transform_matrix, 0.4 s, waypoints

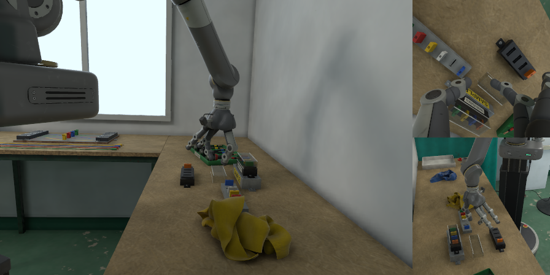R 644 -160 111, 3 5 -100, 40 92 6, 40, tips 0 -33 176, 30 124 157, 0 30 178, -30 124 157. Base. Camera -237 -450 338, 92 35 -17, 36 -93 3
matrix: -0.917 0.397 0.029 0.644 0.398 0.916 0.050 -0.160 -0.007 0.058 -0.998 0.111; gripper: 0.040; thumb: 0.000 -0.033 0.176; index: 0.030 0.124 0.157; middle: 0.000 0.030 0.178; ring: -0.030 0.124 0.157
base: 0.000 0.000 0.000

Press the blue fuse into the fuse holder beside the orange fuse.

matrix: -0.969 -0.248 -0.012 0.628 -0.248 0.967 0.053 -0.198 -0.001 0.054 -0.999 0.107; middle: 0.000 0.031 0.178
